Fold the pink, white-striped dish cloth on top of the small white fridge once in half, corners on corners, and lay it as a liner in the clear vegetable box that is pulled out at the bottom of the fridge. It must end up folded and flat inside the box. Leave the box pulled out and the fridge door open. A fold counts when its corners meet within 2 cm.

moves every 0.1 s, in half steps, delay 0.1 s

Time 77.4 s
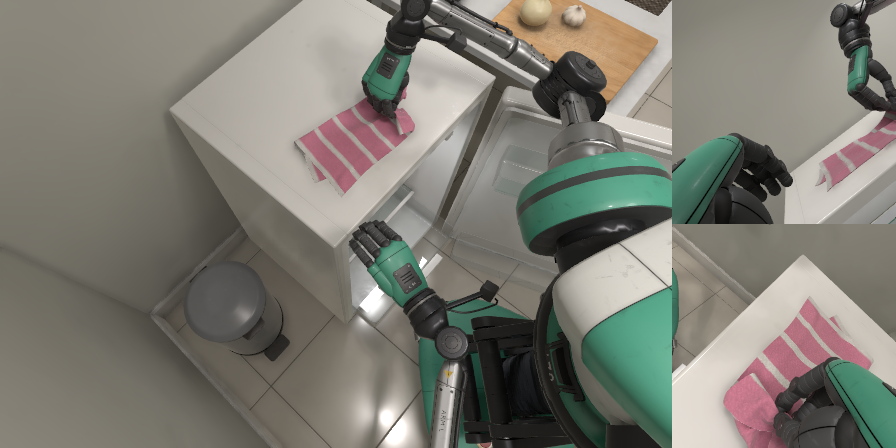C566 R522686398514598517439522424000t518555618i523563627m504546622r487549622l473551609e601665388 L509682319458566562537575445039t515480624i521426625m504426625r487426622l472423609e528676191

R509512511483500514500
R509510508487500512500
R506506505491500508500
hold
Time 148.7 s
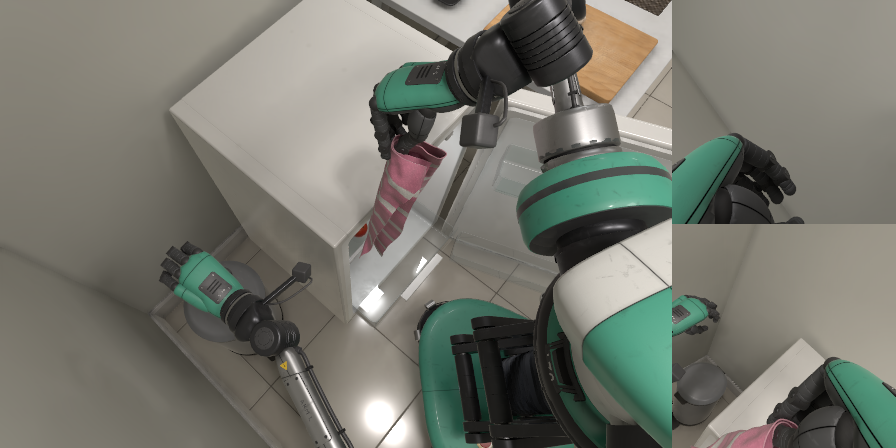C566 R514618326493599492410497544000t516543624i522554627m503548625r487547622l473549610e570614387 L431673308442570542556572459020t515471625i521436625m504436625r488435622l472432609e519658206

hold
R493524481500508500500
R484550463498514499500
R479562453500518497500
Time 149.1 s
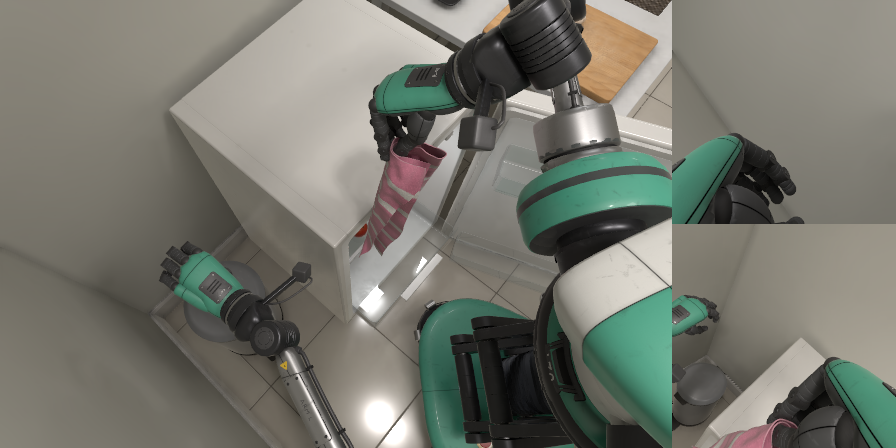C566 R514620325493599492411497546000t516543624i522554627m503548625r487547622l473549610e570613386 L431673308442570542556572459020t515471625i521436625m504436625r488435622l472432609e519658206

R477566446500520497500
R477572444498522499500
R477576444498522499500e453462460
R477578446500520500500e447466454
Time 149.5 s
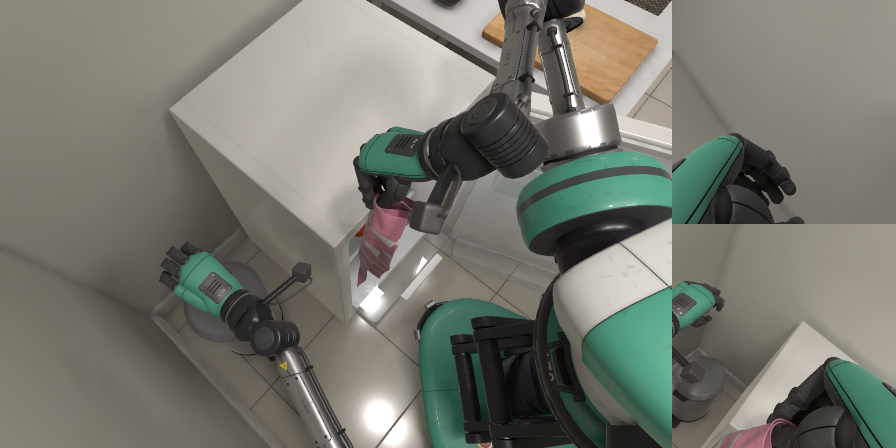C566 R509635314493599492419499559000t516543624i522554627m503548625r487547622l473549610e564605380 L431673308442570542556571459020t515471625i521436625m504436625r488435622l472432609e519658206

R476582448498518499500
R478584455498514499500
R481584460498510499500
R485588466e447500463
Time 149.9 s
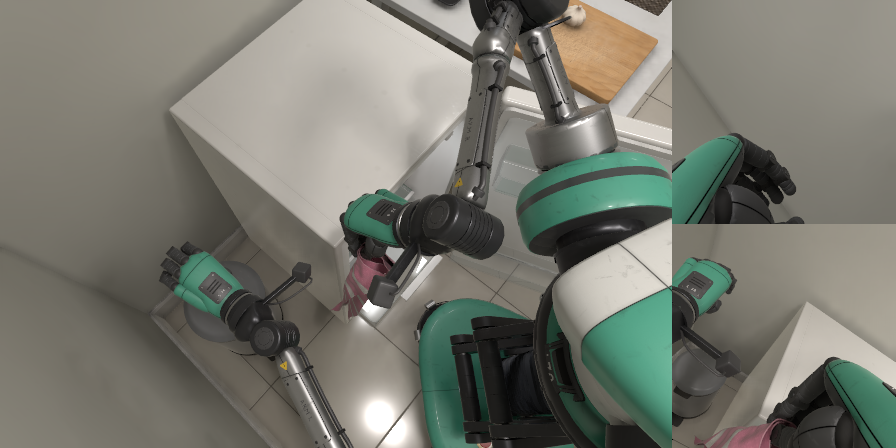C566 R504653303493600493427500569000t516543624i522554627m503548625r487547622l473549610e552599370 L431673308442570542556571459020t515471625i521436625m504436625r488435622l472432609e519658206

R487592473
R485596477497498500500e448520471
R484600479498496499500e438546481
R486604480498494499500e432570487
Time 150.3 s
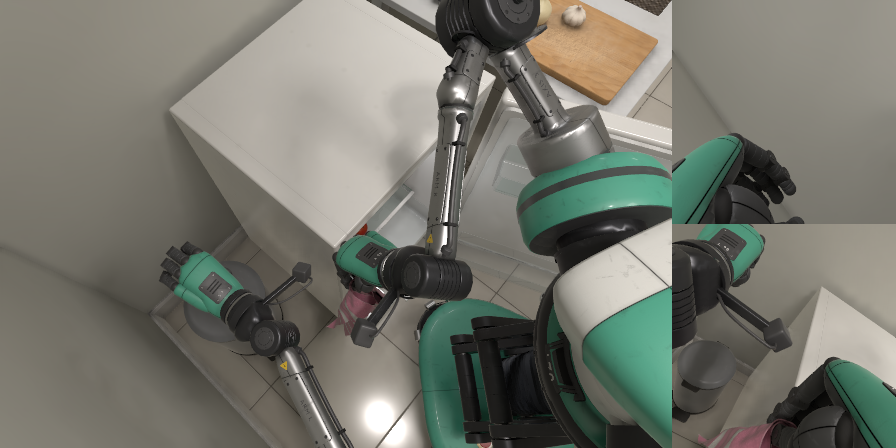C566 R500673296494600492429501570000t516543624i522554627m503548625r487547622l473549610e540600361 L431673308442570542556572459020t515471625i521436625m504436625r488435622l472432609e519658206

R487608484498494499500e441568483
R489608491497494500500e453560481
R493606496499494502500e459566489
R497604503500494500500e467568493 Le500498500
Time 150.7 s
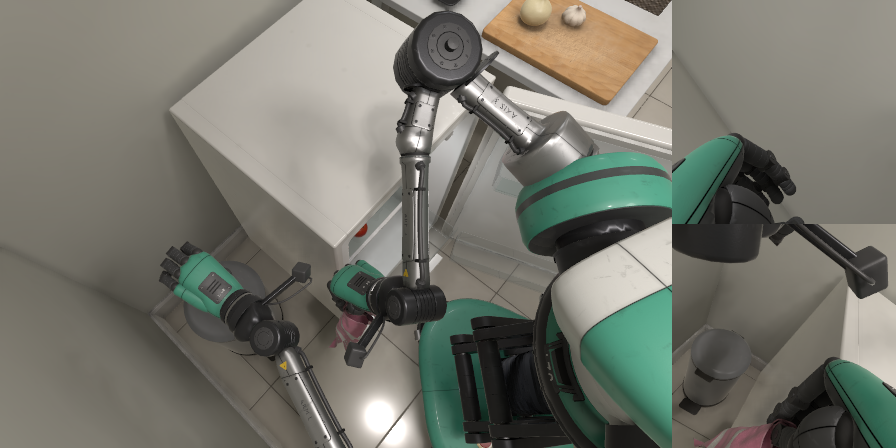C566 R497696292496599491425503567000t516543624i522554627m503548625r487547622l473549610e527614357 L430673308442570542557571459020t515471625i521436625m504436625r488435622l472432609e519658206

R501602508498494499500e475560492
R507596516e483550496
R513590525497498500500e492550506
R524580539e503544518
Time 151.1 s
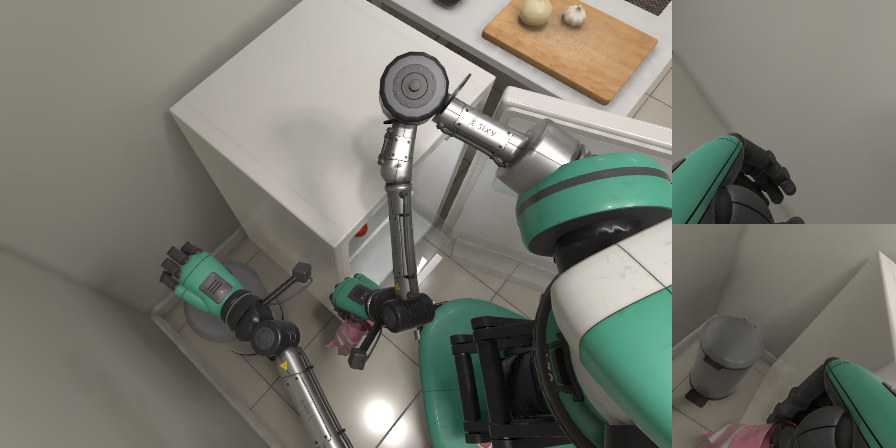C566 R498719294497599490423504564000t516543624i522554627m503548625r487547622l473549610e521627355 L431674308442570542557571459020t515471625i521436625m504436625r488435622l472432609e518658206

R537574555500502500500e509536526
R548564567498506499500
R554554575497512500500
R560546580499514502500e532518546
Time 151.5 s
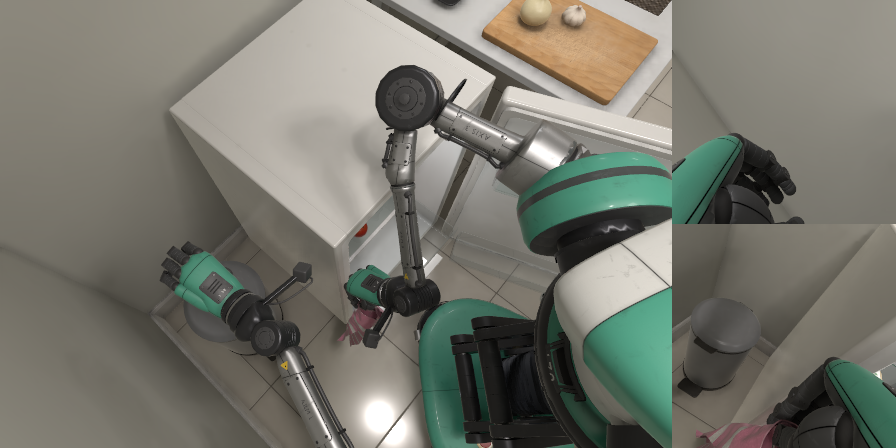C566 R505735305497599488424505565000t516543624i522554627m503548625r487547622l473549610e523635361 L431674308442570542556571459020t515471625i521436625m504436625r488435622l472432609e519658206

R563540583499514502500e538512545
R562534585499516502500e548514552
R563534586500518500500e557518557
R565532587500520500500e574522564
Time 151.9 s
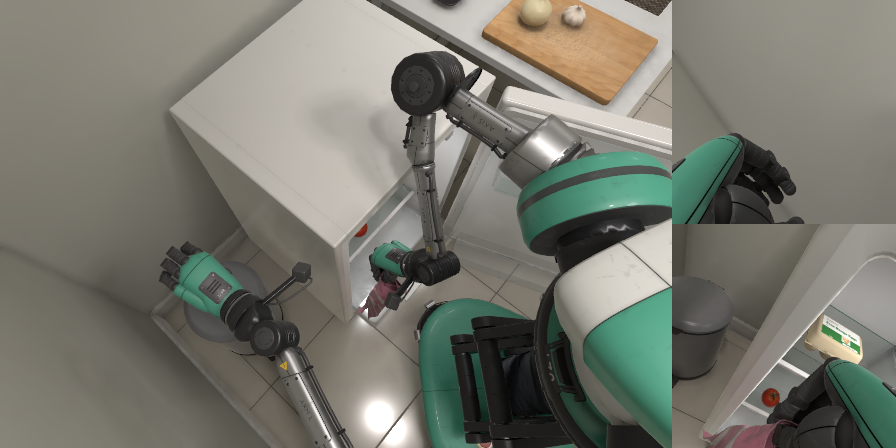C566 R517744322495599487432506573000t516544624i522554627m503548625r487547622l473549610e532639372 L431673308442570542556572459020t515471625i521436625m504436625r488435622l472432609e519657206

R565530587497522500500
R562528587499524502500
R562528587499524502500e627516558
R558528583499526502500e628516547
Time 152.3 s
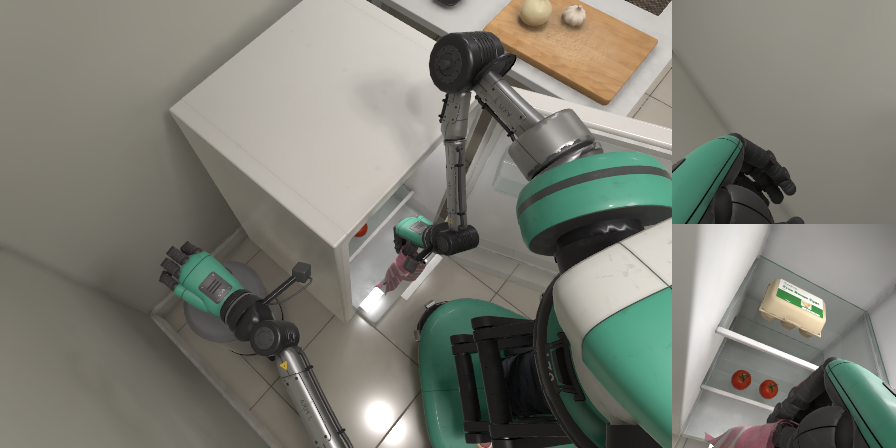C566 R530751342492599487444507583000t516544624i522554627m503548625r487547622l473549610e551643386 L431673308442570542556572459020t515471625i521436625m504436625r488435622l472432609e519657206

R554530575499528502500e570500523
R541528566500530503500e526498506
R525528553500534503500
R507526529500534500500
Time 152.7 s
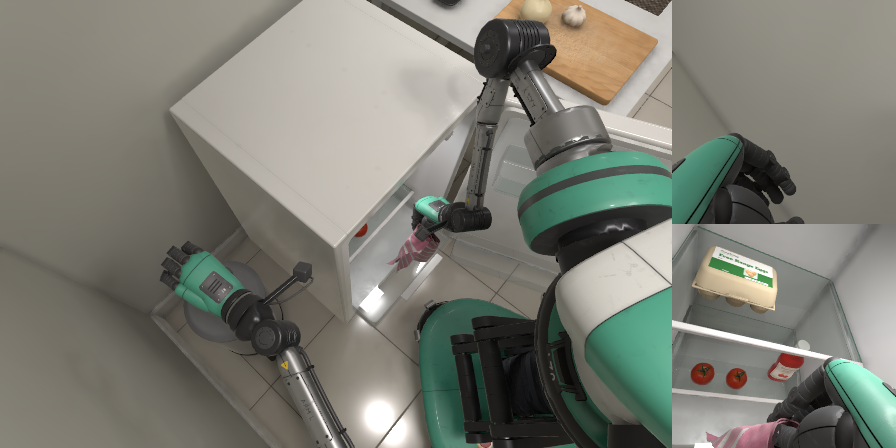C566 R541758358487598487462507592000t516544624i522554627m503548625r487547622l473549610e568644392 L431673308442570542556572459020t515471625i521436625m504436625r488435622l472432609e519657206

R490522512502534501500
R480518502502536501500
R472518489502536501500i495469484
R464518480503536500500
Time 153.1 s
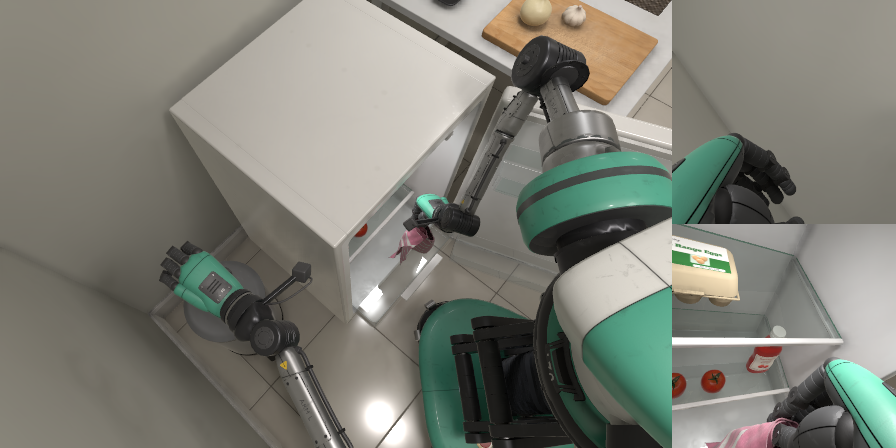C566 R540763363483598491488507599000t516544624i522554627m503547625r487547622l473549610e591660391 L431673308442570542556572459020t515471625i521436625m504436625r488435622l472432609e519657206

R461516477503536500500
R460514476502536501500i495469484 L500500500
R458512475502538501500
R457512474503538500500
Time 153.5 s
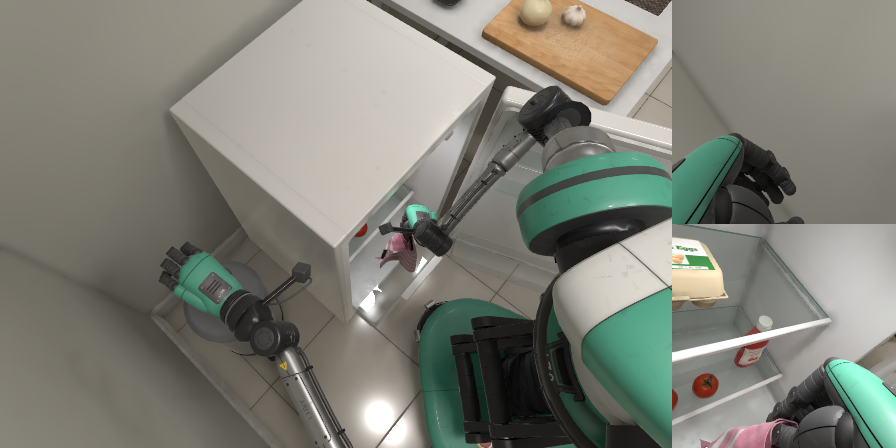C566 R531766359482598498515505599000t517544624i523554627m503547625r487547622l473549610e597682381 L431673308442570542556571459020t515471625i521436625m504436625r488435622l472432609e519657206

R455512472503536500500
R467508480502526501500
R487502491502512501500
hold
